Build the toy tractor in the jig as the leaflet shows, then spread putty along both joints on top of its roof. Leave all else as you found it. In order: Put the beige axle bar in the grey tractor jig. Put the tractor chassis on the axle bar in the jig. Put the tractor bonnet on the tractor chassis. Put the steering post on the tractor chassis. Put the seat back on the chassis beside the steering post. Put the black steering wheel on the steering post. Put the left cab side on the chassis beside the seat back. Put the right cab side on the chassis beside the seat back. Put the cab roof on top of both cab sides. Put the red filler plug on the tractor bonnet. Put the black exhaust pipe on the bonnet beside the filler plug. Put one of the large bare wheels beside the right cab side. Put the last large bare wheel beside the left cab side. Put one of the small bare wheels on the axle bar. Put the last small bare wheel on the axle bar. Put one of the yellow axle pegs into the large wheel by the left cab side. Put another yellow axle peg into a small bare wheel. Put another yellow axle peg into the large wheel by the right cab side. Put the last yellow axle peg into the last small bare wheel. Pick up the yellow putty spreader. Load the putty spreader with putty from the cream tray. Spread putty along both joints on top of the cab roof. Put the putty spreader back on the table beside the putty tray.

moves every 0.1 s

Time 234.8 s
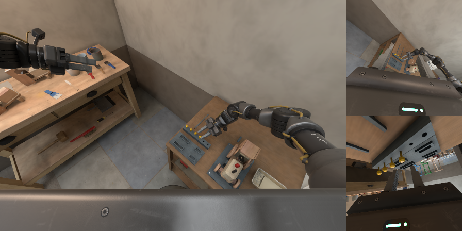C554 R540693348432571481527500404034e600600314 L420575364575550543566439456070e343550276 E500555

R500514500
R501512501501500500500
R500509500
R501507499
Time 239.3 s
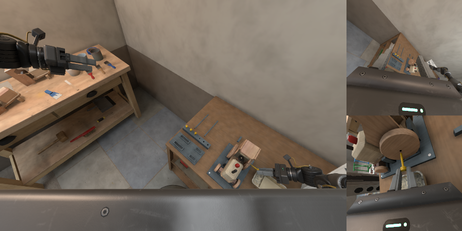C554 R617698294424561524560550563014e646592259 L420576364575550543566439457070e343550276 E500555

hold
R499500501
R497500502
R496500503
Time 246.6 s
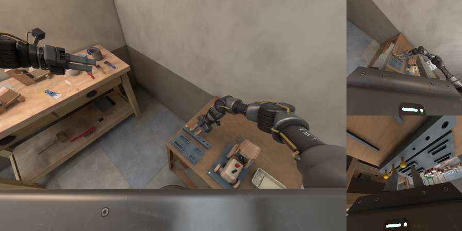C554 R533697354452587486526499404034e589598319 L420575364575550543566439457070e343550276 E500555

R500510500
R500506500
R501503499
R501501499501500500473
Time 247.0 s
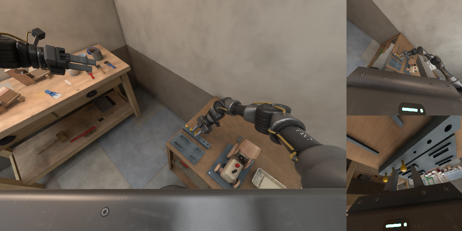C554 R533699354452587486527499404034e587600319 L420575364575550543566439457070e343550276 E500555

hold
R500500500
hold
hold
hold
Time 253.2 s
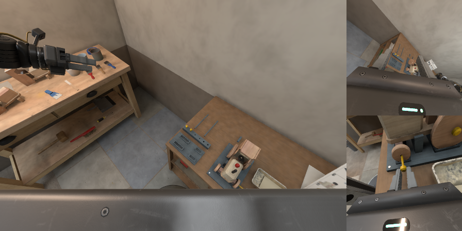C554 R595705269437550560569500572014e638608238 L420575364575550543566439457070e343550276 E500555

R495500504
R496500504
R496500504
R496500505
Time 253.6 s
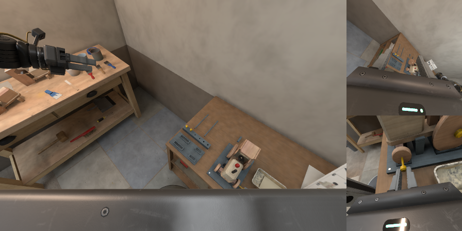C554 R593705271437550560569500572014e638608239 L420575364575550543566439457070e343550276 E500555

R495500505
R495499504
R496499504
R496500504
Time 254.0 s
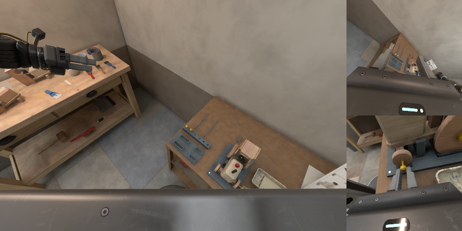C554 R591704272437550560569500572014e638608240 L420575364575550543566439457070e343550276 E500555

R496500504
R495500504
R496500504
R495500504
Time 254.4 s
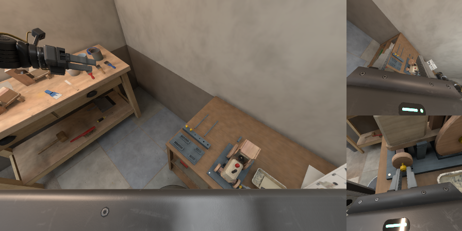C554 R589705274437550560569500572014e638608241 L420575364575550543566439457070e343550276 E500555

R495500504
R495500504
R496500504
R496500504
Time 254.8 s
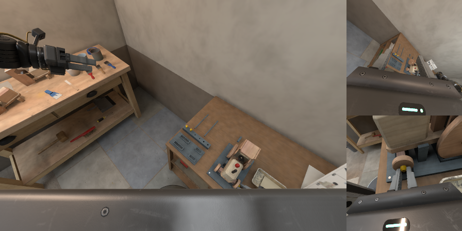C554 R587705276437550560569500572014e638608242 L420575364575550543566439457070e343550276 E500555

R496500505
R500500500
hold
hold
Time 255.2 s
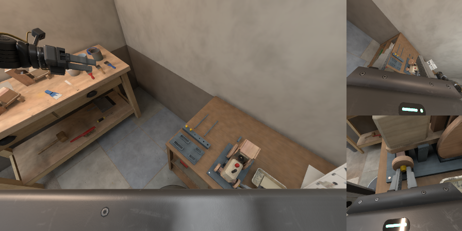C554 R587705276437550560569500572014e638608242 L420575364575550543566439456070e343550276 E500555

hold
hold
hold
R500499501
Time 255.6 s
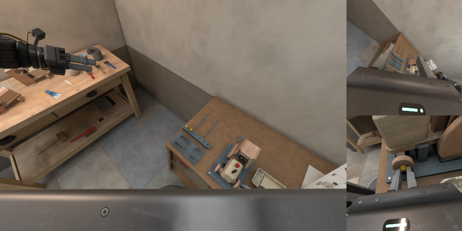C554 R587705276437550560569500572014e638608242 L420575364575550543566439457070e343550276 E500555

R499499501500500500512
hold
R499500501
hold
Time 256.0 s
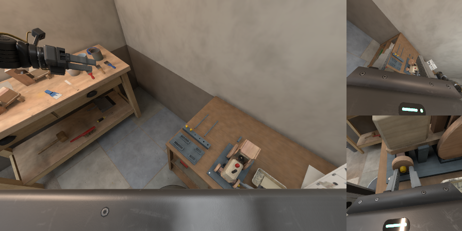C554 R587704276437550560569500572026e638608242 L420575364575550543566439457070e343550276 E500555

R501500499
R505500495
R509500490
R510496486
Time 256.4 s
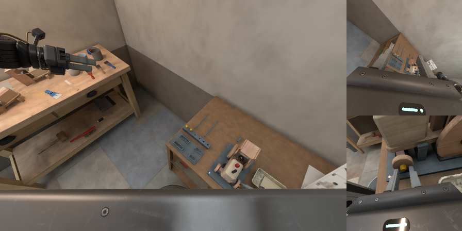C554 R589704274437550560569501572026e638608241 L420576364575550543566439457070e343550276 E500555

R507489484
R498475479499499501500
R488463476498498502500
R474455480498497502500
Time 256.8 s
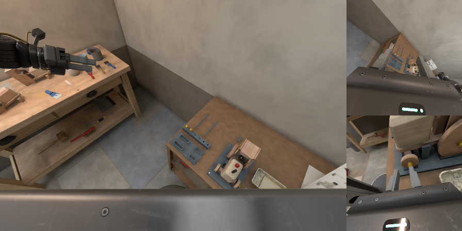C554 R588696267436550559568502573026e643600239 L420575364575550543566439457070e343550276 E500555

R461454488498497502500
R449458500
R445465510499498501508
R443473520
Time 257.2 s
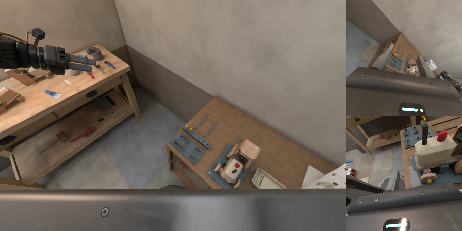C554 R571679265434550556567505574026e647592241 L420575364575550543566439457070e343550276 E500555

R444478526500498501500e493513516
R445484531
R446487536
R447490542499499499500
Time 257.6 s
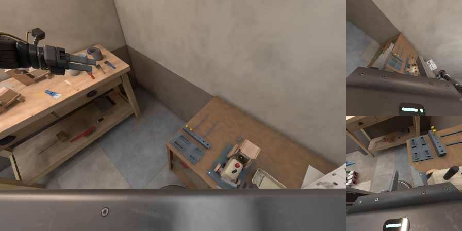C554 R548672277433550555565505575034e643599248 L420575364575550543566439457070e343550276 E500555

R450493546499498499500
R455497550500498498500e477523539
R461500553500498498500e476518544
R469503557499497497500e478509548
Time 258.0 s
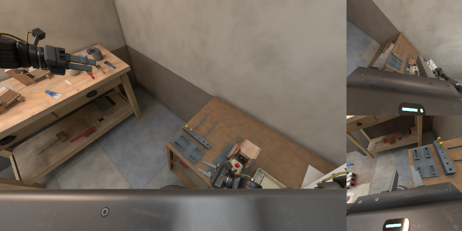C554 R530671297433552553564504577034e634609263 L420576364575550543566439457070e343550276 E500555

R477506560499496497500e481500550
R488509561499495497500e485490548
R498512561499494497500
R508515560499491497500
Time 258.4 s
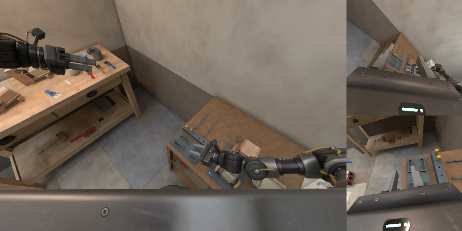C554 R524673318432554549560502580034e628607281 L420575364575550543566439457070e343550276 E500555

R514517560500489498500
R516519560501487500500
R513520558501485501500
R505521556502483503500
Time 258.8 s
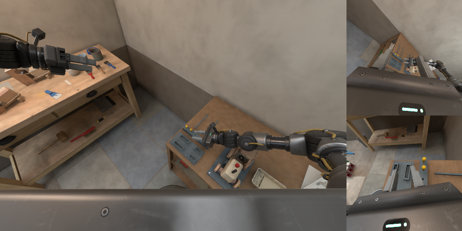C554 R529682345424555536544501590034e622602295 L420575364575550543566439457070e343550276 E500555

R496519552502483504500
R492516538502487503500
R492512523502492502500
R496512509
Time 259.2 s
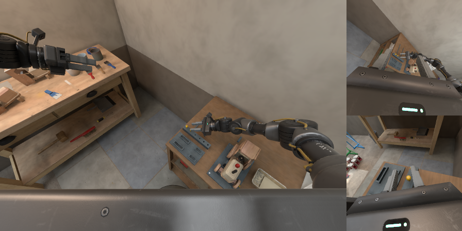C554 R527688361416550522526500597034e606606305 L420576364575550543566438457070e343550275 E500555

R499512502
R501508500
R501504500
hold
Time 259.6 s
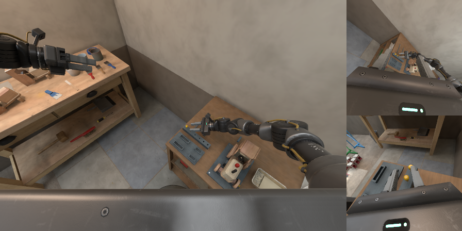C554 R526691363416550522525500597034e603608306 L420575364575550543566439456070e343550276 E500555

hold
hold
R500505498
R500511498
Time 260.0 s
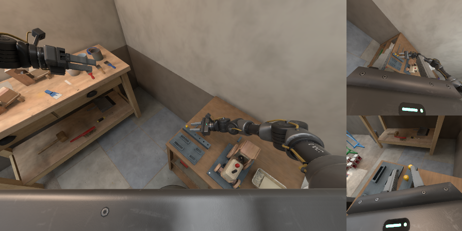C554 R527692362416550522525500597034e603608306 L420576364575550543566438457070e343550276 E500555

R500514498499500500500
R501513501
R500510500
R500507500
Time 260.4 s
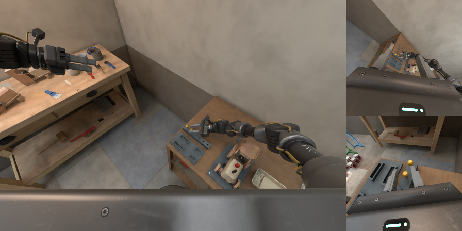C554 R527697362416550522525501597034e598612305 L420576364575550543566439457070e343550276 E500555

hold
R500500500500500500473
hold
hold
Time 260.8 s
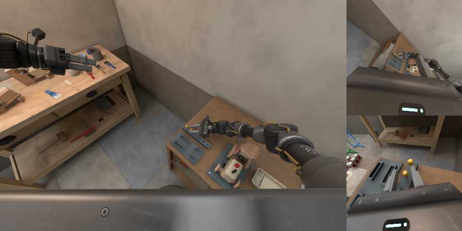C554 R527698362416550522525501597033e598612305 L420575364575550543566439457070e343550276 E500555

hold
hold
hold
R500499500
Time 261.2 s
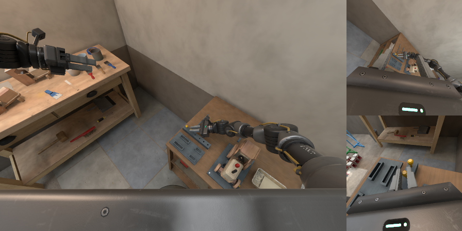C554 R527698362416550522525501597014e598612305 L420576364575550543566439457070e343550276 E500555

R500492500
R500484500
R501475500500500499500
R502472499499499498500
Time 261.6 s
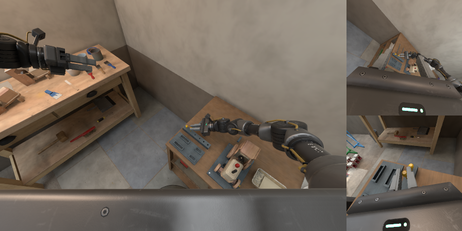C554 R527691362417551522526500597014e603608306 L420576364575550543566438457070e343550276 E500555

R507478498494498496500
R513488495489497492500
R521496493483497486500
R527499490480497481500
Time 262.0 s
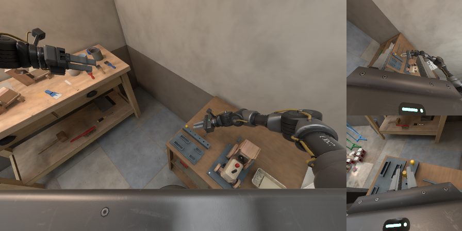C554 R533686360424564510523513596014e608598310 L420576364575550543566439457070e343550276 E500555

R530501488478498477500
R530502486479499475500
R530503485481501474500
R530504484483502474500
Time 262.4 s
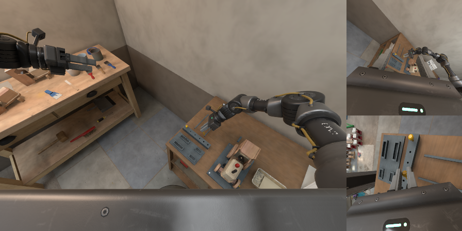C554 R545687354449585489531530590014e604586319 L420576364575550543566439457070e343550276 E500555

R531506483484503472500
R531507482485504471500
R531507482488505471500e468490517
R531508481490506470500
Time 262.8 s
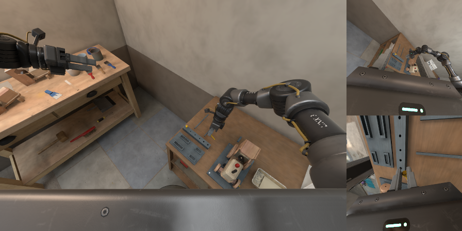C554 R557690347483595474549531581014e594580326 L420576364575550543566439457070e343550276 E500555

R531510481492506470500
R531511480494506469500e465516505
R531513479496506469500
R529513480498505471500
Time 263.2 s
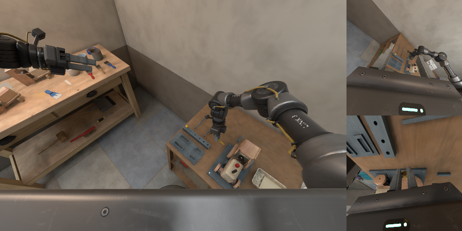C554 R570694339519592466565514574014e581584328 L420576364575550543566439457070e343550276 E500555

R524511483500504476500
R518508487501503483500
R512505489
R510502490500500497500
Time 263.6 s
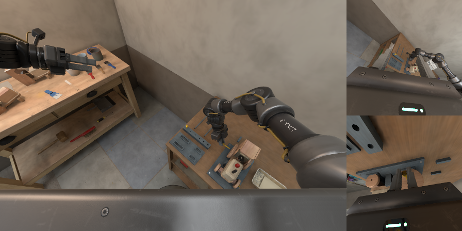C554 R577697334536587466569500572014e574590327 L420576364575550543566438457070e343550276 E500555

hold
R503500498
hold
hold
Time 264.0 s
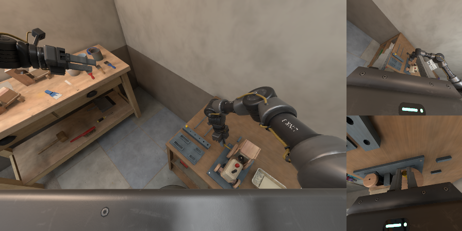C554 R577697333536587466569500572014e576590327 L420576364575550543566439457070e343550276 E500555

hold
R500501499
R500503499
R501503498499500499500
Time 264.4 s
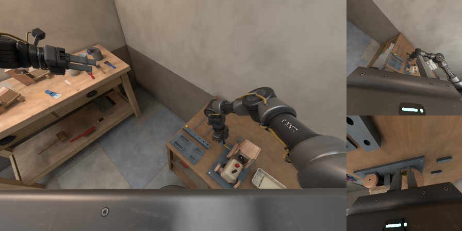C554 R577698333536587466569500572014e576590327 L420576364575550543566439457070e343550276 E500555

R502501497
R503500496
R504500496
R505500496
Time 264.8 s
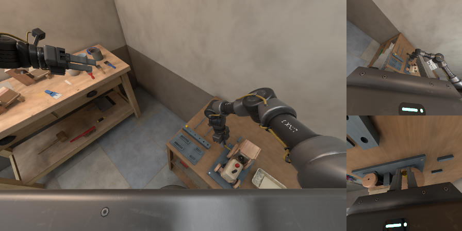C554 R579698331537586465569500572014e576591327 L420576364575550543566438457070e343550276 E500555

R505500495
R505500495
R505500496
R505500496
